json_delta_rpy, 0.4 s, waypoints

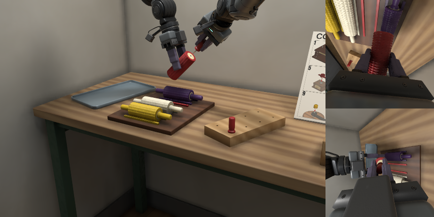R 266 107 234, 39 66 -64, 6 -71 -70, 16. L 258 187 154, -8 -37 -93, 100 -2 -8, 46. Base. Camera -809 -456 459, 77 53 -35, 55 -83 -3

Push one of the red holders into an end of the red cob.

{"right": {"position": {"x": -0.8, "y": 16.8, "z": -17.0}, "grip": 0.00}, "left": {"position": {"x": 0.1, "y": -1.8, "z": 2.7}, "rotation": {"roll": -0.4, "pitch": 0.2, "yaw": 0.0}, "grip": 0.39}, "base": {"forward": 0.1, "left": 0.1, "turn_left": 0.0}}
